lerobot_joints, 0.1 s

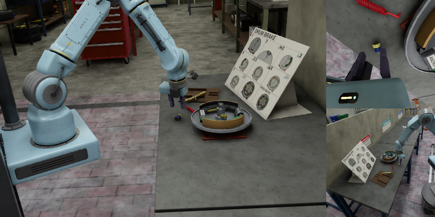R joints -14 41 -35 117 47 40 75, 529 -75 63, 14 9 -99, 53 -85 0, 36. Torso joints 501. Base. Camera -54 -1118 580, 40 82 -40, 89 -46 -7
{"j1.pos": -14.4, "j2.pos": 40.6, "j3.pos": -35.3, "j4.pos": 116.9, "j5.pos": 47.0, "j6.pos": 40.3, "j7.pos": 75.0, "grip.pos": 50, "t1.pos": 500.8, "forward.pos": 0.0, "left.pos": 0.0, "turn_left.pos": 0.0}

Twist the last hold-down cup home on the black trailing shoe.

{"j1.pos": -21.6, "j2.pos": 45.2, "j3.pos": -42.7, "j4.pos": 111.3, "j5.pos": 33.0, "j6.pos": 48.7, "j7.pos": 86.4, "grip.pos": 50, "t1.pos": 500.8, "forward.pos": 0.0, "left.pos": 0.0, "turn_left.pos": 0.0}
